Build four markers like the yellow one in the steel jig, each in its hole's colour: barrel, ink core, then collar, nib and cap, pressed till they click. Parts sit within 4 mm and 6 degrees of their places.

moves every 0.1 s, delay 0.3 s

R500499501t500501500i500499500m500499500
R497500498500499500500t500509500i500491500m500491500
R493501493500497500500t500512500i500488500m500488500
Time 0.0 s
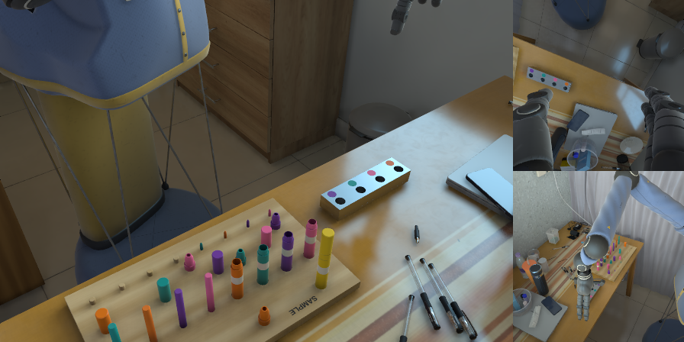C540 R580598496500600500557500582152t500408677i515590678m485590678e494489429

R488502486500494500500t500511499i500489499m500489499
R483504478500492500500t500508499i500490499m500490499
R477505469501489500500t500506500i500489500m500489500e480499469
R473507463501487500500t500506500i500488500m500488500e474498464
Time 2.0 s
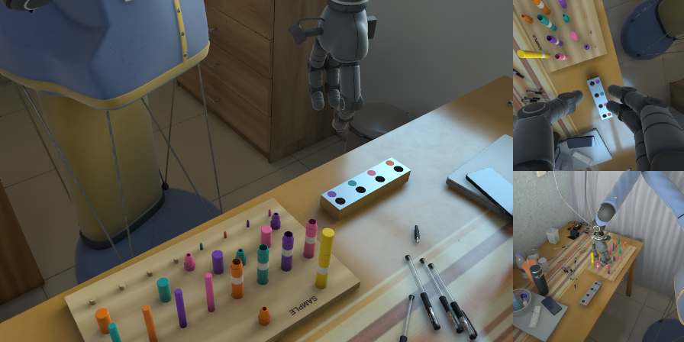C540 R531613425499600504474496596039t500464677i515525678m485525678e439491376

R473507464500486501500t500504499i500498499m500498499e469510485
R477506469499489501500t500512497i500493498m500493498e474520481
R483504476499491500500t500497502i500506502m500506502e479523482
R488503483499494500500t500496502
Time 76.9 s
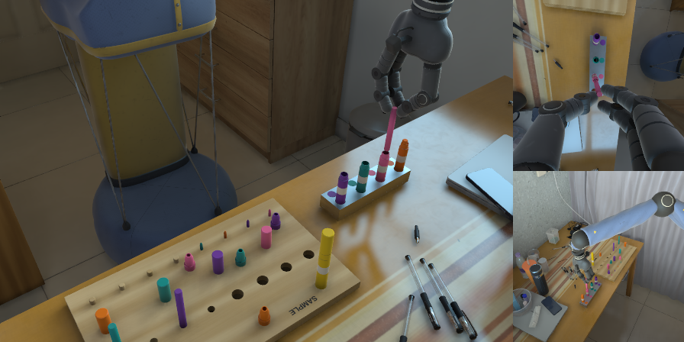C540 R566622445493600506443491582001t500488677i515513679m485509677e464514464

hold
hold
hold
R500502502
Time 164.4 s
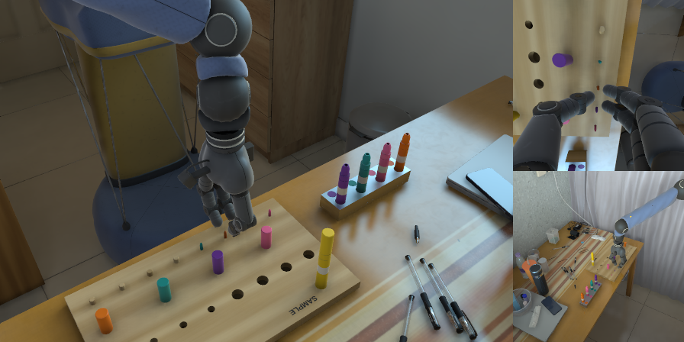C540 R489660406499600504443496582012t500482676i515517678m485517678e390527422

R500502502m500496500
R500501502t500504500i500495500m500496500
Rt500504500i500495500m500496500
R500499501t500504500i500495500m500496500
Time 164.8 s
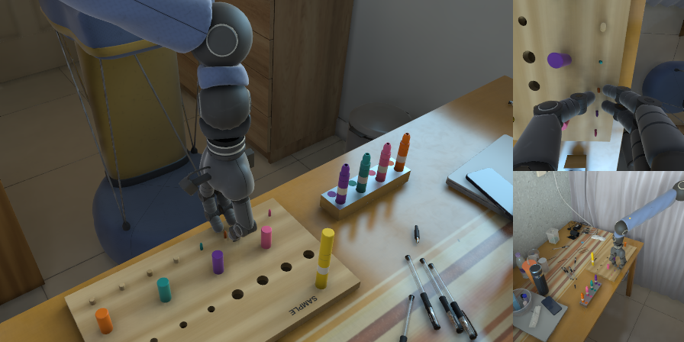C540 R489663406499600504443496582009t500484676i515515678m485516678e391529422

Rt500504500i500495500m500496500
Rt500504500m500496500
Rt500501499i500499499m500500499
Rt500501499i500498499m500500499
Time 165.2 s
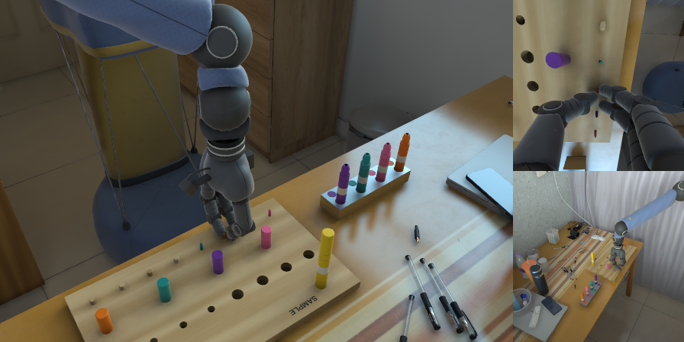C540 R489663406499600504443496582000t500489676i515509678m485511678e391530422

Rt500503499i500496499m500499500
hold
hold
hold
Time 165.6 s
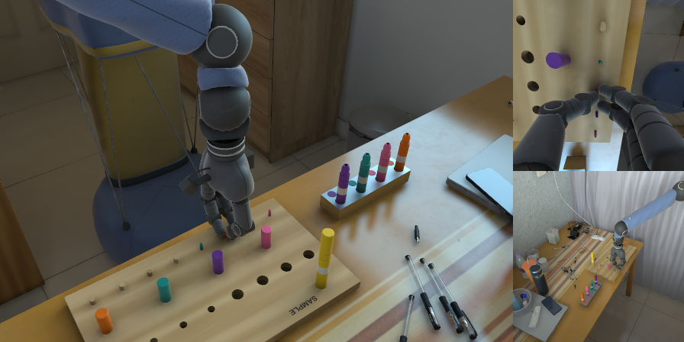C540 R489663406499600504443496582000t500490676i515509678m485509677e391530422

hold
R500496501i500496498
R500494501
R500491501
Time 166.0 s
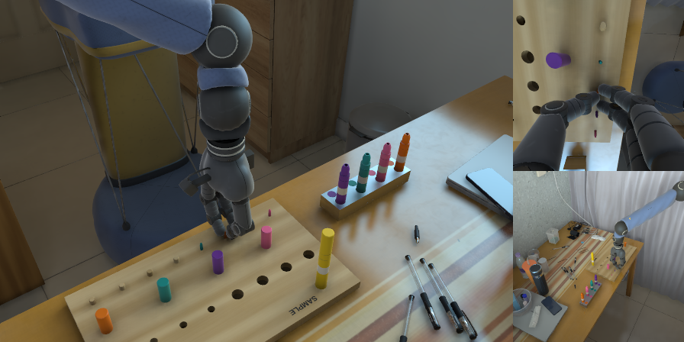C540 R489663406499600504443496582000t500491676i515508679m485508678e391530422

R500490502
R501490502
R501492501
hold
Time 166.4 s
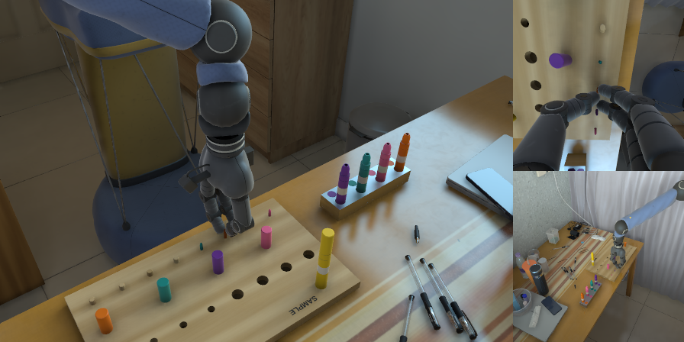C540 R489661406499600504443497582000t500491676i515508678m485508678e390529422

hold
hold
R500495502
R502490502
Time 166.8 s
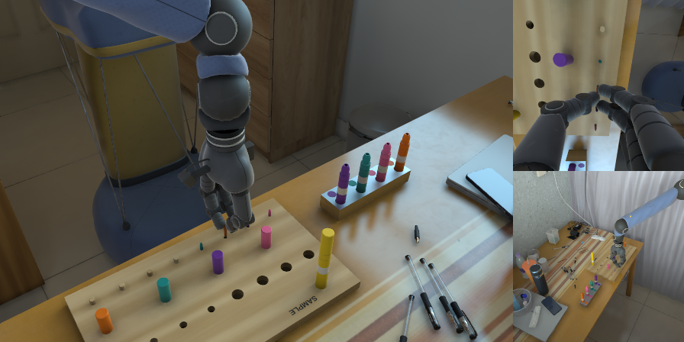C540 R489659406499600504443496582000t500491676i515508678m485508678e390527422

R509483506
R518477510e516488507
R529474516500500501500
R537474521
R542476523500500501500
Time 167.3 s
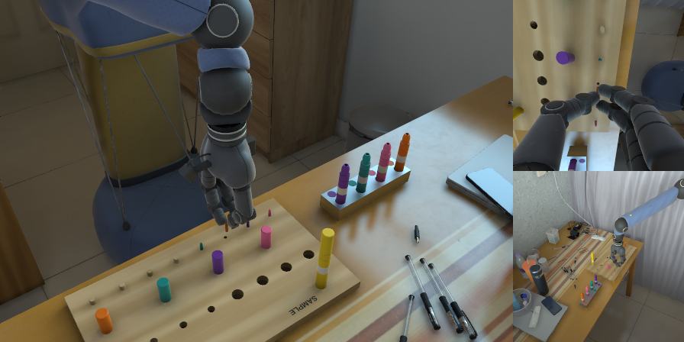C540 R490655407500600504443497582000t500491676i515508678m485508678e390526423

R543478523500500501500
R544479524501500501500e543494515
R544480524501500501500e545494517
R544481524501500501500e545495519
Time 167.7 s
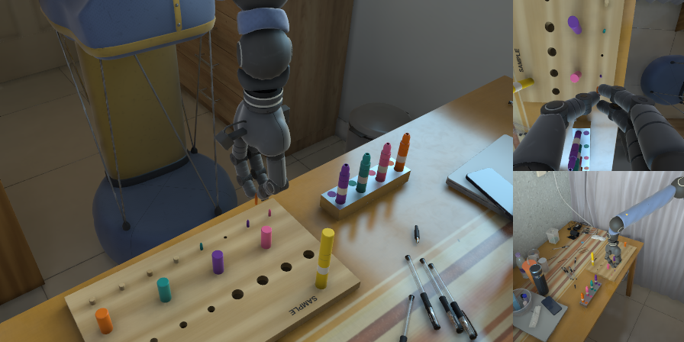C540 R505645415499600504443496582000t500491676i515508678m485508678e403520428

R545483525500500501500e546498520
R545483524500500501500
R545483524500500502500
R545484525
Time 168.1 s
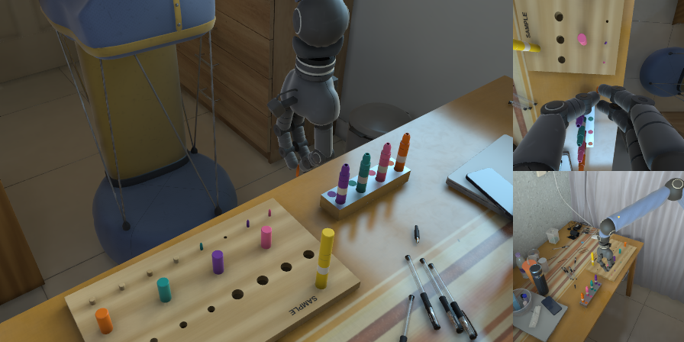C540 R524637425497600506443493582000t500491676i515508678m485508678e422516435

R546484525501500501500
R545485525501500501500e549497537
R545486525e550493544
R546487525e549499543
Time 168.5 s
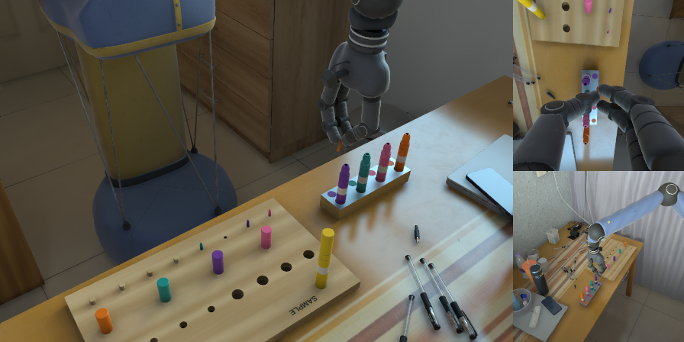C540 R543630435494600506443492582000t500491676i515508678m485508678e441515446

R544490524500500500500
R539496521
R532502518
R521507512499500500500
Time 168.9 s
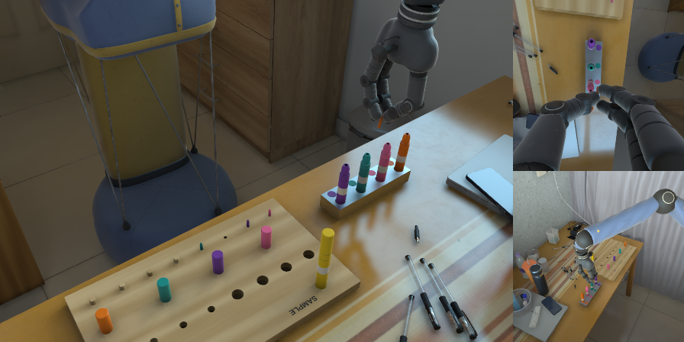C540 R563624445492599507443490582000t500491676i515508678m485508678e461513463

R511509507
R503507503
R499504501
hold
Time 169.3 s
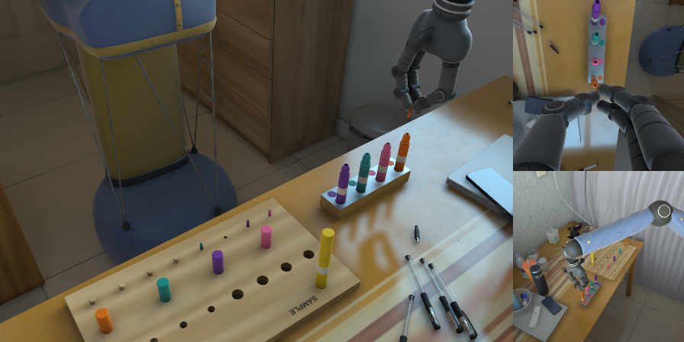C540 R577625453492599508443489582000t500491676i515508678m485508678e475519475

R499500500
hold
R500500501
hold
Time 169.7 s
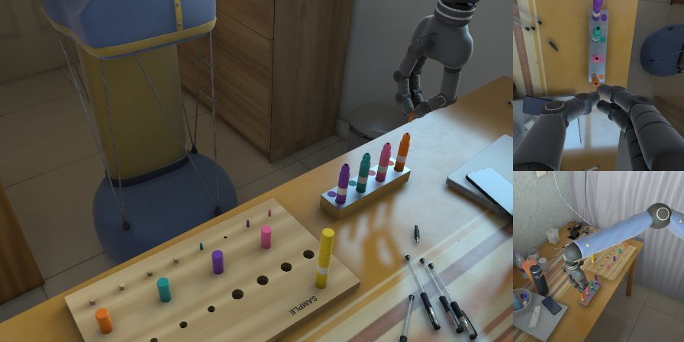C540 R578628453492599507443489582000t500491676i515508678m485508678e476520475

hold
hold
hold
hold
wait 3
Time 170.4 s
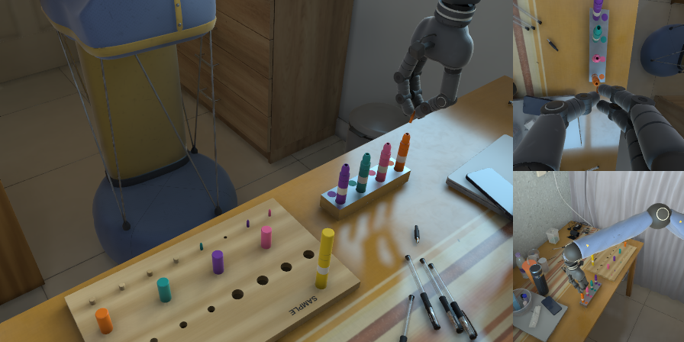C540 R578628453492599507443490582000t500491676i515508678m485508678e477521475

hold
R498499501
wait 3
R499502501
R499505501
R498508501
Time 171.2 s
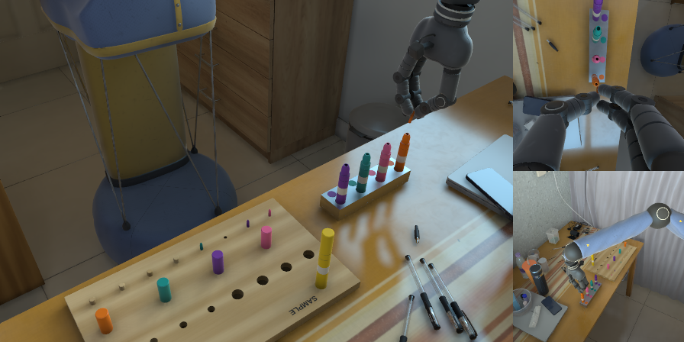C540 R578628453492599507443490582000t500491676i515508678m485508678e476521475

R499509501
R499508501
R499506501
R499505501
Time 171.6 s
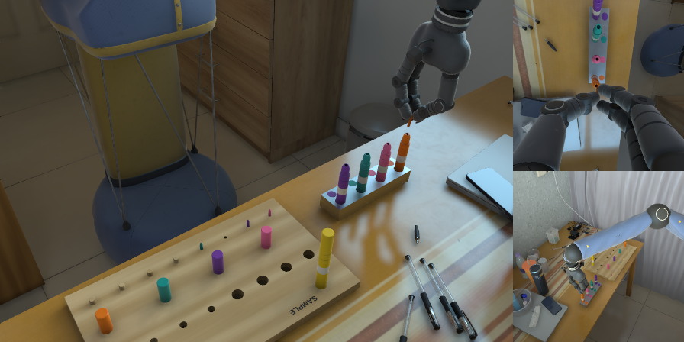C540 R577631453492599507443489582000t500491676i515508678m485508678e476522474

R499504501
R499504501
R499503501
hold
